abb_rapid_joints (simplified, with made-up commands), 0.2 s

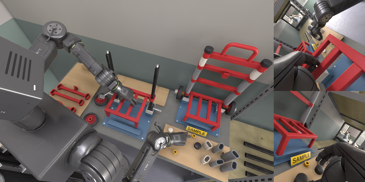R joints -21 12 13 130 -22 -66 60, 403 -395 101, 40 -15 -90, 50 -79 35, 43, tips 13 11 105, 20 67 106, 6 67 105, -8 34 55, -18 33 50. L joints 102 21 -113 122 60 -39 36, 378 -71 199, 13 3 -99, -19 98 0, 69, tips 12 2 105, 21 -79 106, 5 -79 106, -9 -36 47, -18 -36 43. Torso joints 693. Base. Camera 71 -330 890, 47 31 -83, 54 -84 0
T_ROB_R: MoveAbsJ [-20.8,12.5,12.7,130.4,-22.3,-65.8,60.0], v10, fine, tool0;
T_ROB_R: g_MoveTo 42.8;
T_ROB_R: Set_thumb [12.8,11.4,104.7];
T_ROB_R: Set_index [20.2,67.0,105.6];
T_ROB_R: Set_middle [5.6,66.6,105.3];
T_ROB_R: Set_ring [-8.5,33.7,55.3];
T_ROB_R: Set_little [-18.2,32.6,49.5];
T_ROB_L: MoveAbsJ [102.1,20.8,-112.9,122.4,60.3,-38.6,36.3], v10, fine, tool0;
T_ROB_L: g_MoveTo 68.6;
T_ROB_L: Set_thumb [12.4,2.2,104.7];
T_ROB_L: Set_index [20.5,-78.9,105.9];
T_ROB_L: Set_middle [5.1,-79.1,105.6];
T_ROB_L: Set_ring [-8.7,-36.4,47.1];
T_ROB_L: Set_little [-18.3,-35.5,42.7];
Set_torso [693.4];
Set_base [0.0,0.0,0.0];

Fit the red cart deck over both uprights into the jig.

T_ROB_R: MoveAbsJ [-20.8,12.5,12.7,130.6,-22.2,-66.0,59.9], v10, fine, tool0;
T_ROB_R: g_MoveTo 43.1;
T_ROB_R: Set_thumb [12.7,11.5,104.7];
T_ROB_R: Set_index [20.2,67.1,105.6];
T_ROB_R: Set_ring [-8.6,33.8,54.6];
T_ROB_R: Set_little [-17.6,32.8,48.7];
T_ROB_L: MoveAbsJ [94.0,19.9,-115.8,119.6,49.2,-38.2,39.4], v300, fine, tool0;
T_ROB_L: g_MoveTo 53.6;
T_ROB_L: Set_thumb [13.6,-28.6,103.7];
T_ROB_L: Set_index [19.4,-61.6,106.4];
T_ROB_L: Set_middle [5.2,-64.4,103.8];
T_ROB_L: Set_ring [-8.8,-36.6,47.0];
T_ROB_L: Set_little [-18.0,-35.5,42.6];
Set_torso [692.5];
Set_base [-0.2,0.2,0.0];
